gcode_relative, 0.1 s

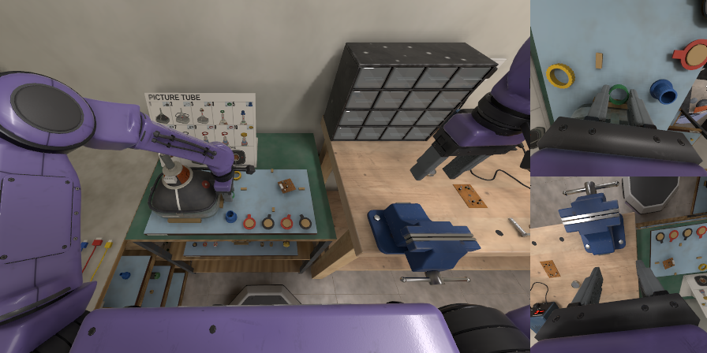R 352 -349 1097, 0 0 -100, -3 100 0, 60. L 486 127 790, 0 0 -100, -100 5 0, 34. Base. Camera 124 -1 1402, 58 -1 -81, -1 -100 0

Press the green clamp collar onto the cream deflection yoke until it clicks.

T2 G91 G1 X-0.1 Y3.9 Z25.0 A0.0 B0.0 C0.0 S0.3
